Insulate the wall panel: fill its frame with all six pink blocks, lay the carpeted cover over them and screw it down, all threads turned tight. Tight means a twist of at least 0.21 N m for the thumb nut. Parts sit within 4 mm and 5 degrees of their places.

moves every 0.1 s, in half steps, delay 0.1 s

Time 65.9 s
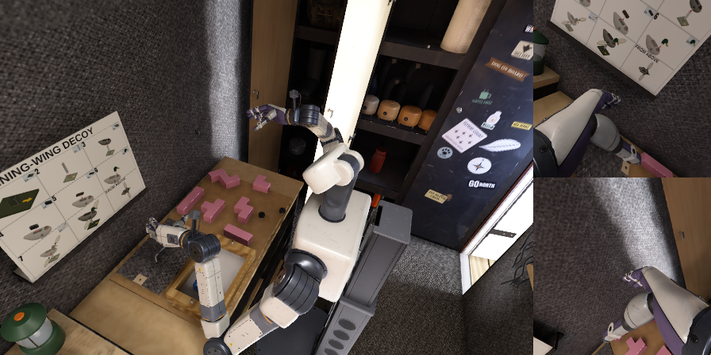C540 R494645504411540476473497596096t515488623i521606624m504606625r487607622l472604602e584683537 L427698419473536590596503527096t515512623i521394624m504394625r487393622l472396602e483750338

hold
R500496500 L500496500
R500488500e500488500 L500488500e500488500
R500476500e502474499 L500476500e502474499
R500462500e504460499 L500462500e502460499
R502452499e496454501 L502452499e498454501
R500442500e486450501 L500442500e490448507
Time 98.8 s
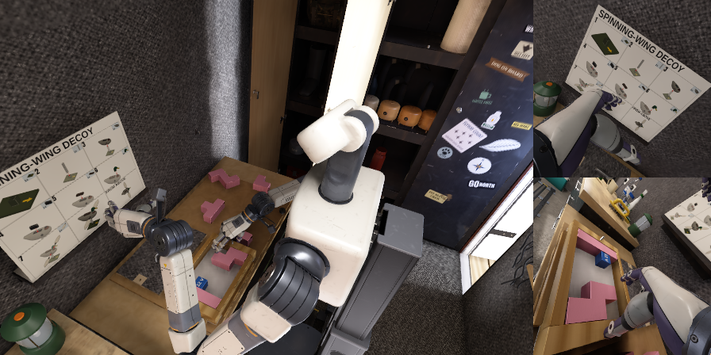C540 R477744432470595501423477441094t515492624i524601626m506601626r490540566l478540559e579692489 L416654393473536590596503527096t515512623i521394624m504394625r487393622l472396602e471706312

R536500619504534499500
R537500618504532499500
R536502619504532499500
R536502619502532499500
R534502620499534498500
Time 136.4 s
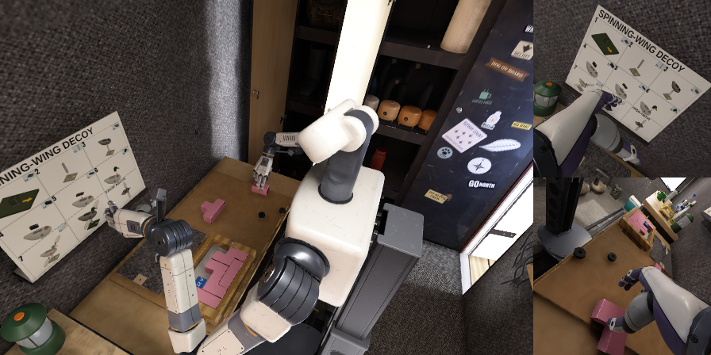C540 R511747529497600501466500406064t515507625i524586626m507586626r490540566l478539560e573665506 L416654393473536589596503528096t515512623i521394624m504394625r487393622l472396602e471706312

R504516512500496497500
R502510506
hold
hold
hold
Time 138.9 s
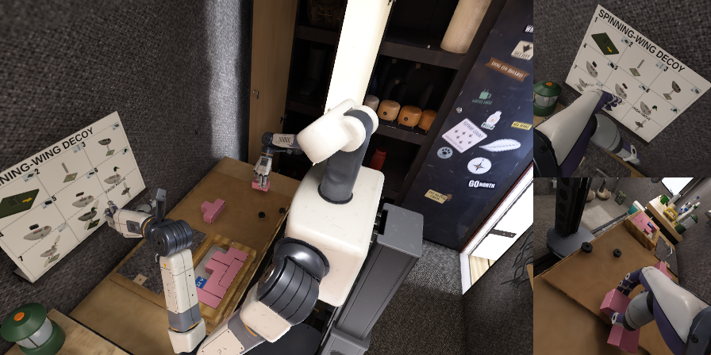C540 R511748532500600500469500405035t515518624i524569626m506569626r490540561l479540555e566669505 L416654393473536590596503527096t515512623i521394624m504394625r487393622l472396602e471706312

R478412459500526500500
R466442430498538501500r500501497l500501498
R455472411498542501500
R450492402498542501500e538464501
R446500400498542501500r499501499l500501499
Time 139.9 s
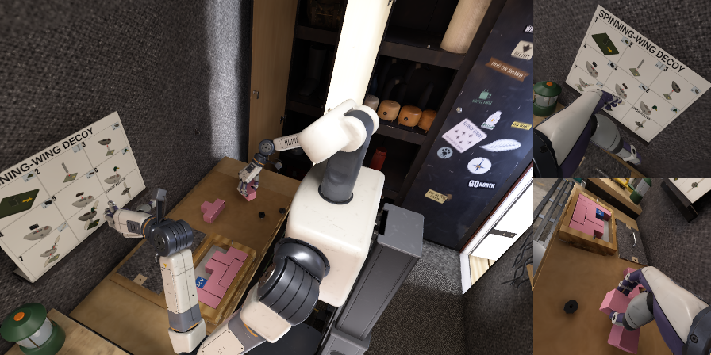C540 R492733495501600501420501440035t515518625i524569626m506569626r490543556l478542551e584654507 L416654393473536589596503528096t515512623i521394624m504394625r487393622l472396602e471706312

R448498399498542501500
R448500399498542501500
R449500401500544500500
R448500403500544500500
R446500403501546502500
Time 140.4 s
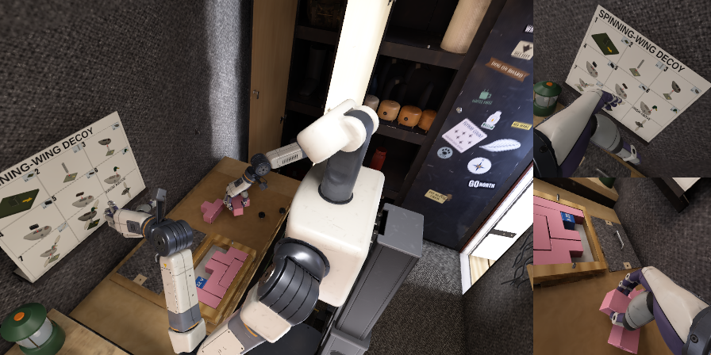C540 R480733470501600500404501471035t515518625i524568625m506569626r490543556l478542551e578662507 L416654393473536589596503528096t515512623i521394624m504394625r487393622l472396602e471706312

R446500403501546502500
R447498402501546502500
R447498402500544500500
R447498402501544502500
R447504402501544502500e403586413
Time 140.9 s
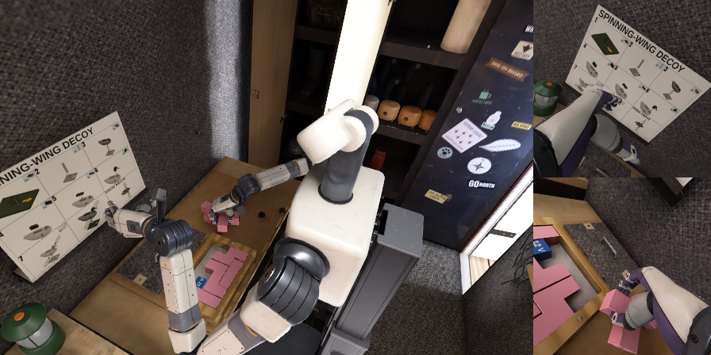C540 R467733447501600500400501507035t515518625i524568625m506569626r490543556l478542551e561685496 L416654393473536589596503528096t515512623i521394624m504394625r487393622l472396602e471706312

R450512402500544500500e404576405
R459524420500538500500
R473540448500530500500
R487546477500520500500
R497542492500510500500
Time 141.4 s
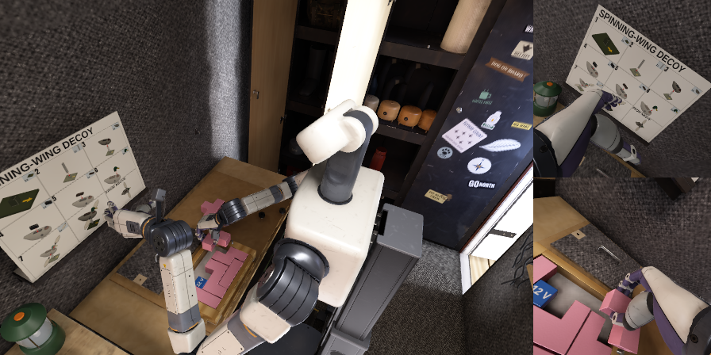C540 R457738428500600500407500538035t515518625i524568625m506569626r490543556l478542551e542702476 L416654393473536590596503528096t515512623i521394624m504394625r487393622l472396602e471706312

R502526499
R501512502
hold
hold
R500500500
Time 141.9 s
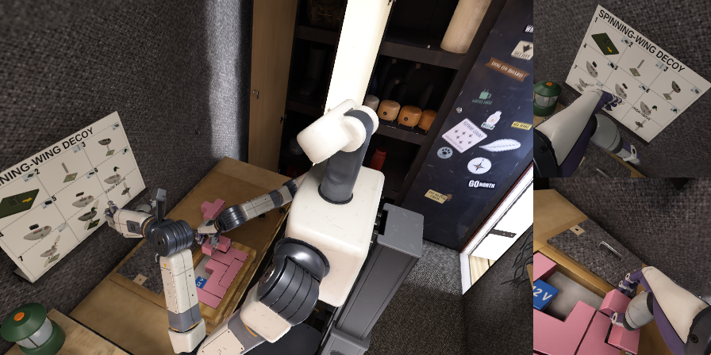C540 R457743428500600500408500540035t515518625i524568625m506569626r490543556l478542551e543704473 L416654393473536590596503527096t515512623i521394624m504394625r487393622l472396602e471706312

hold
R498504497504502499500
R495510496510504497500
R495512496
R499512498
R500512500502500499500
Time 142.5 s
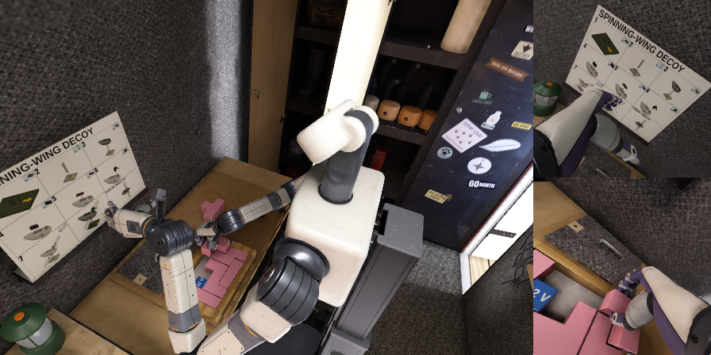C540 R456744428502600504409500542035t515518625i524568625m506569626r490543556l478542551e541705471 L416654393473536589596503528096t515512623i521394624m504394625r487393622l472396602e471706312

R500512500
R500512500
R500512500
R500510503
R500510503
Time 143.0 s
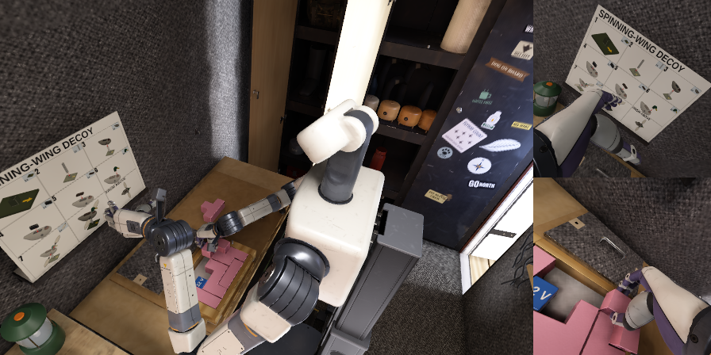C540 R456747428502600505409500542035t515518625i524568625m506569626r490543556l478542551e541706470 L416654393473536590596503527096t515512623i521394624m504394625r487393622l472396602e471706312

R501510502
R500512500
R500512500
R500512500
R500510500
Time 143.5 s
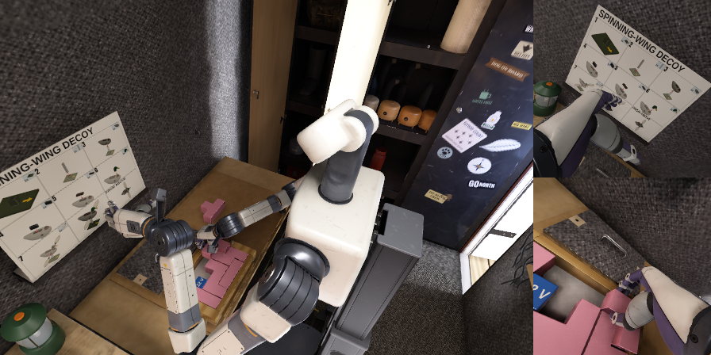C540 R456750428502600505409500542035t515518625i524568625m506569626r490543556l478542551e542706470 L416654393473536590596503527096t515512623i521394624m504394625r487393622l472396602e471706312

hold
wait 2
Rt501512498i499495499m500493498
R500498500t500503500i500499500m500498500
R500496500t500498500i500502500m500502500
R500494500t500497500i500504500m500504500
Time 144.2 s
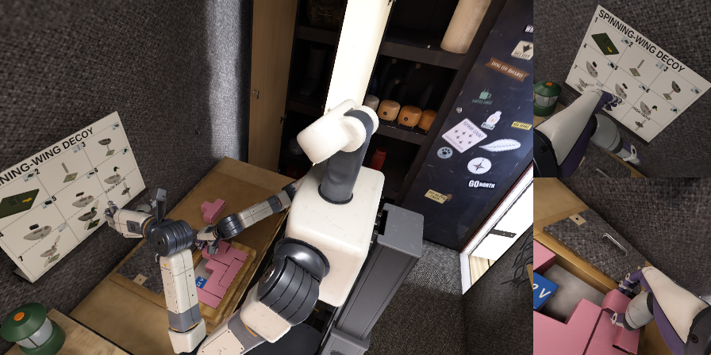C540 R456751428502600505409500542036t515517625i524569626m506569626r490543556l478542551e542706470 L416654393473536590596503527096t515512623i521394624m504394625r487393622l472396602e471706312

R501482504500504503500t500494500i500508500m500509500r500499501l500500501
R499472511499508506500t500487499i500516499m500516499r500498504l500498503e500492510
R496476528499518511500t500492499i500513499r500499503l501498505e510494513
R494488545498526517500i500508500r500499506l501499503
R494500555496534521500t500501500m500502500l501498503
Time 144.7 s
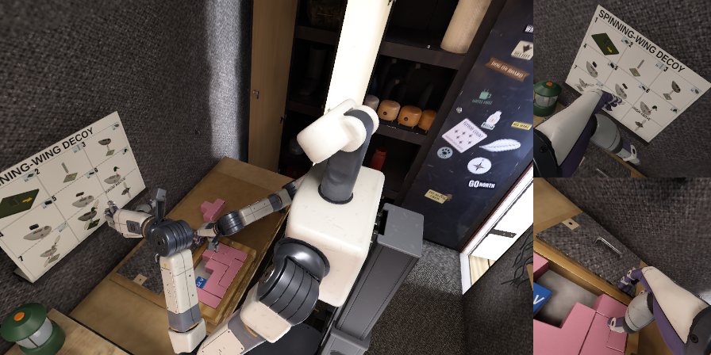C540 R456746430498600504412496547063t515506624i524584625m506585625r490542559l478540554e542705471 L416654393473536590596503527096t515512623i521394624m504394625r487393622l472396602e472706312

R493500556496536521500r500500502l501498503
R493502556497538520500r500500502
R493502556498538517500r500500502l500500502
R493502556497538515500
R490500556495540514500r500500502e501506492
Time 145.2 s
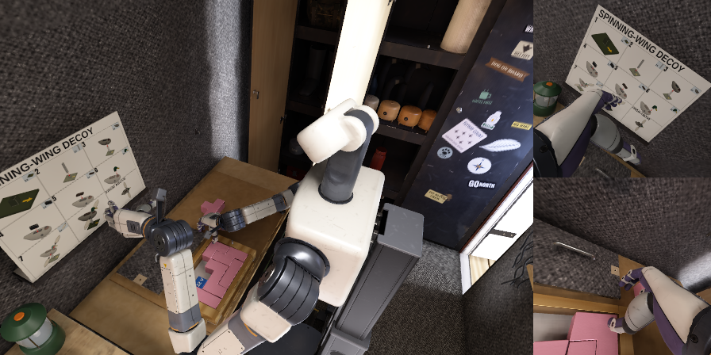C540 R454747444484599504431485570064t515507624i524587626m506587625r490541564l479538558e549707471 L416654393473536590596503527096t515512623i521394624m504394625r487393622l472396602e472706312

R490502556496540511500l500501501e494506489
R490502556496542508500r500499501e489506489
R491502557495542506500
R490500556494542505500
R490500556494540502500
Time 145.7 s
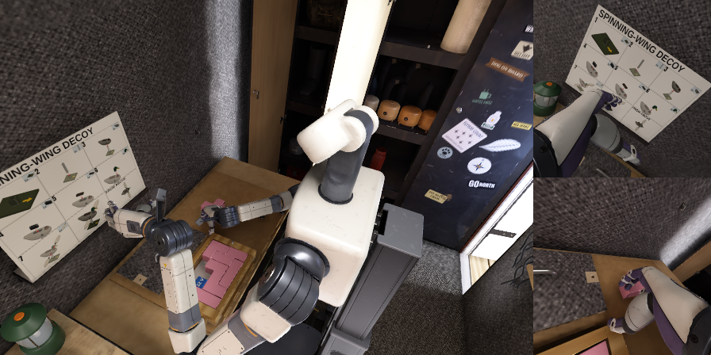C540 R451747457477597507460484590064t515507624i524587626m506587625r490540566l478539559e548709468 L416654393473536589596503528096t515512623i521394624m504394625r487393622l472396602e471706312

R490500556493540500500
R489502554493540498500
R487502555492540496500
R487500555492540493500
R488500557491540492500e451484492
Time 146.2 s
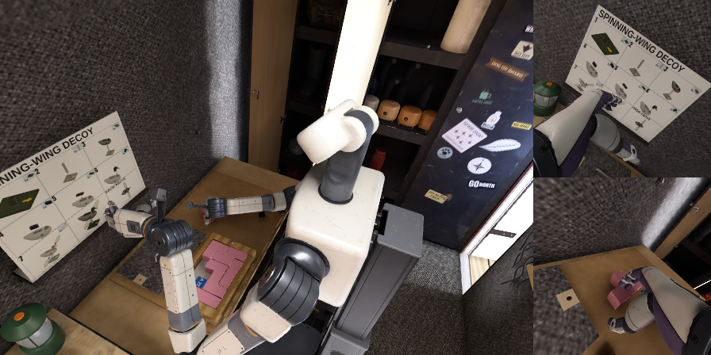C540 R449747471480598509492489599064t515507624i524587626m506587625r490540566l478539559e541709464 L416654393473536589596503528096t515512623i521394624m504394625r487393622l472396602e471706312

R488500557490540490500e445480494
R487502558490540490500
R487504558489538486500
R485506557489536483500
R488506547491530485500
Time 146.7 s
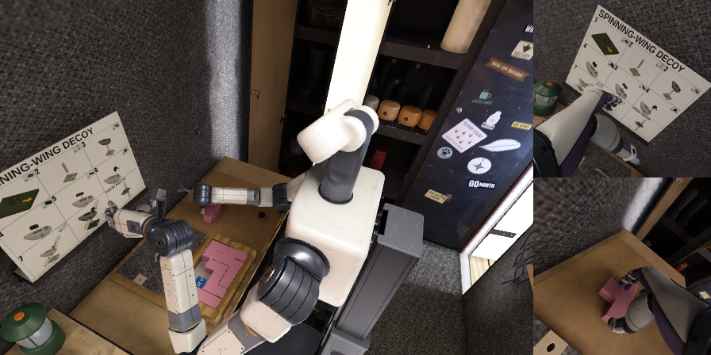C540 R446748484490599505524497597064t515507624i524587626m506587625r490540566l478539559e528705462 L416654393473536589596503528096t515512623i521394624m504394625r487393622l472396602e471706312

R492508536493522488500
R495510526495512494500
R497512520498506497500
R499508511
hold
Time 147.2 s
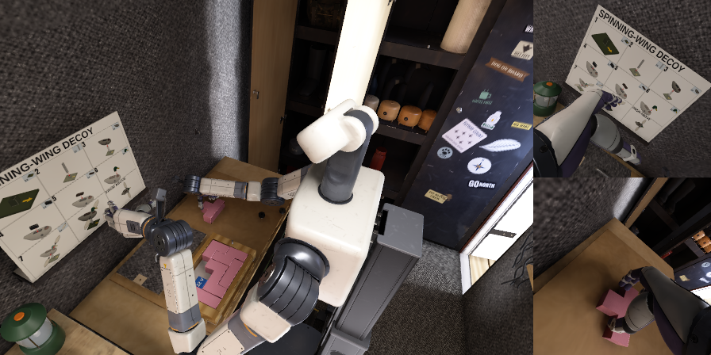C540 R445750493500600500540500592064t515507624i524587626m506587625r490540566l478539559e518698461 L416654393473536589596503528096t515512623i521394624m504394625r487393622l472396602e471706312

hold
hold
R500514500t500506500i500496500m500495500
R500528500
R500532500i500495500m500495500
R500522500t500504500i500495500m500495500
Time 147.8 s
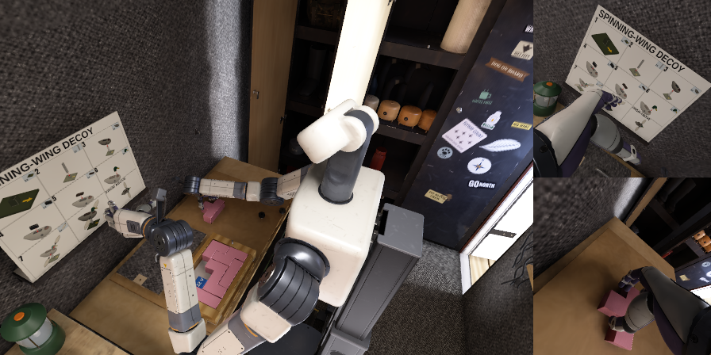C540 R444753493500600500540500592057t515511624i524584626m506583625r490540566l478539559e517698461 L416654393473536590596503527096t515512623i521394624m504394625r487393622l472396602e471706312

R500512500t500504500i500495500m500495500
R500508500t500504500i500495500m500495500
Rt500504500i500495500m500495500
Rt500504500i500495500m500495500
Rt500504500i500494500m500495500
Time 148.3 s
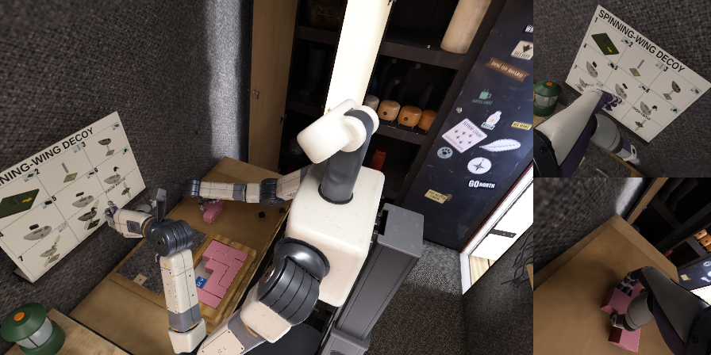C540 R444756494500600500540500592044t515517624i524576626m506575625r490540566l478539559e517699460 L416654393473536590596503527096t515512623i521394624m504394625r487393622l472396602e471706312

Rt500504500i500494500m500495500
Rt500499500i500494500m500499500
Rt501505499i500498499m500498499
Rt501513498i499496499m500496499r500500497l501500498
Rt502518497i499495499m500494498
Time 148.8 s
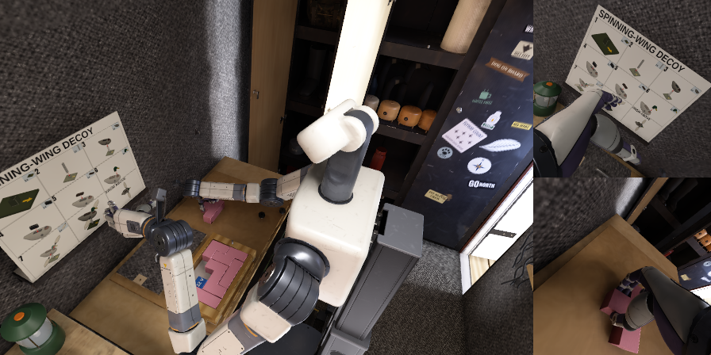C540 R444756493500600500540500592038t515518624i524570626m506571625r490540566l478539559e517699460 L416654393473536590596503527096t515512623i521394624m504394625r487393622l472396602e471706312

Rt501516497i499493498m500493498r500500497l501500497
R500488500t501516497i499490498m500491498r500500497
R500468500500498500500r500500497l501500498
R500450500500492500500i499491498r500500497l500500498
R502444496500480500500
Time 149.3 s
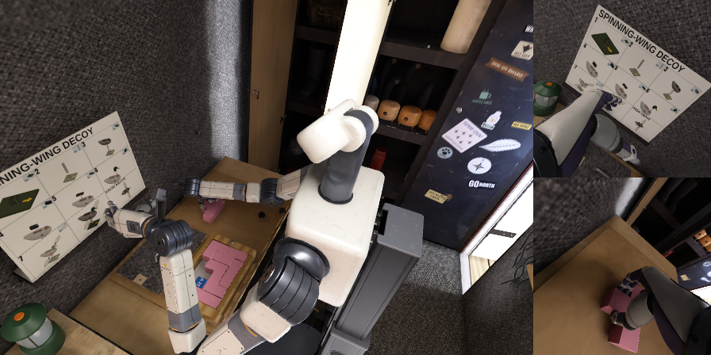C540 R444754493500600500540500592035t515520624i524571626m507571626r490540561l479540556e517699460 L416654393473536590596503527096t515512623i521394624m504394625r487393622l472396602e471706312

R503446490499468498500r500501497l500500498
R503454485499462498500e536506533
R504462479500458500500m499492497l500501498e537506532
R504472472500458500500e538508526
R504478466500458500500r499501499e537508519
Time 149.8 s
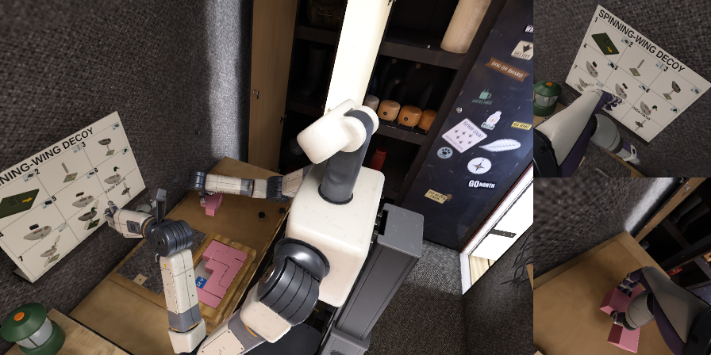C540 R445742491500600500516500599035t515520624i524570625m506571626r490541558l479540553e524700467 L416654393473536590596503527096t515512623i521394624m504394625r487393622l472396602e471706312

R506484462500458500500l500501499
R506488458500456500500
R507496457500458500500r500501499l500501499
R506498458500458500500
R507500460499458498500
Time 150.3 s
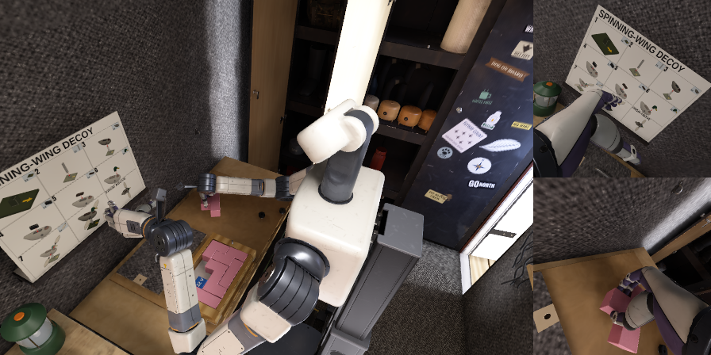C540 R446738482500600501480499598035t515520624i524570625m506570625r490542557l478542551e533702471 L416654393473536590596503527096t515512623i521394624m504394625r487393622l472396602e471706312

R506498458497458500500
R507500457498458501500
R507500457500458500500e529496521
R507500460500458500500
R506502458500458500500
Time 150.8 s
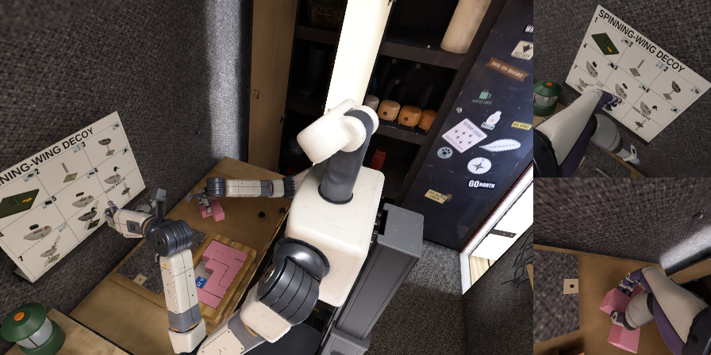C540 R448738471500600500447500585035t515520624i524570625m506570625r490542556l478542551e540703474 L416654393473536590596503527096t515512623i521394624m504394625r487393622l472396602e471706312

R507502457498458501500
R507500457500458500500
R507498457500458500500
R506500458500458500500
R507500460500458500500
